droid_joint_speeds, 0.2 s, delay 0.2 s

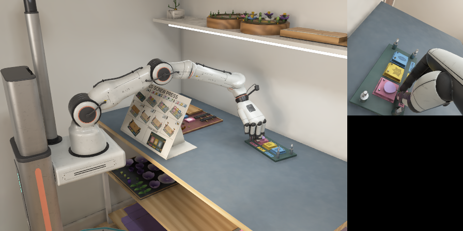R joints 7 64 46 -61 80 85, 830 -221 44, 15 2 -99, -14 -99 -4, 0, tips 21 58 176, 23 78 178, 9 64 89, -14 60 80, -31 60 72. Torso joints 516. Base. Camera -299 -1318 799, 47 79 -38, 86 -52 -1

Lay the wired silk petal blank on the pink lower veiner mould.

[0.00, 0.02, -0.01, 0.00, -0.01, 0.01, 1.00, 0.000, 0.000, 0.000, 0.000, 0.000, 0.000, 0.000, 0.000, 0.000, 0.000, 0.000, 0.000, 0.000, 0.000, 0.000, 0.000, 0.000, 0.000, 0.00]
